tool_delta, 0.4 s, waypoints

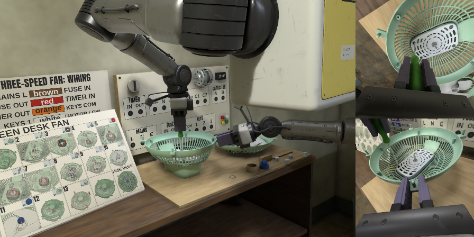R 137 298 1027, -95 26 18, 19 0 98, 16. L -6 233 992, 0 100 0, 2 0 100, 19. Base. Camera 431, -1 20 98, 100 6 0

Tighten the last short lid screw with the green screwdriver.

R500500501500500500493 L500500504500500487492
